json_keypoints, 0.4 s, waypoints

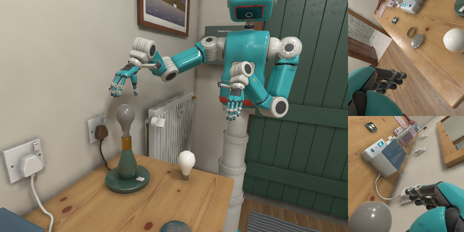R 455 -292 299, 10 -2 -99, 98 -17 10, 63, tips 10 -8 81, 14 69 82, 3 70 83, -8 70 80, -19 69 68. L 254 -8 222, 0 0 -100, -100 0 0, 63, tips 10 8 81, 14 -69 82, 3 -70 83, -8 -70 80, -19 -69 68. Camera 949 75 420, -88 -37 -30, -40 92 3
{"right": {"points": [443.2, -289.9, 417.9, 414.4, -284.9, 294.3, 496.1, -299.1, 302.8], "thumb": [9.9, -7.7, 81.3], "index": [13.9, 69.4, 82.1], "middle": [2.6, 69.9, 82.7], "ring": [-8.3, 70.1, 80.3], "little": [-18.6, 68.7, 67.6]}, "left": {"points": [254.5, -7.8, 342.1, 212.5, -7.5, 222.2, 295.9, -7.5, 222.0], "thumb": [9.9, 7.6, 81.3], "index": [13.9, -69.4, 82.1], "middle": [2.7, -69.7, 82.7], "ring": [-8.3, -70.2, 80.2], "little": [-18.6, -68.6, 67.6]}}

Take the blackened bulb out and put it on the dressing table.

{"right": {"points": [443.5, -290.0, 417.9, 414.7, -285.0, 294.3, 496.5, -299.1, 302.8], "thumb": [9.8, -7.6, 81.3]}, "left": {"points": [253.8, -7.8, 308.4, 212.0, -7.7, 188.4, 295.4, -7.7, 188.3]}}
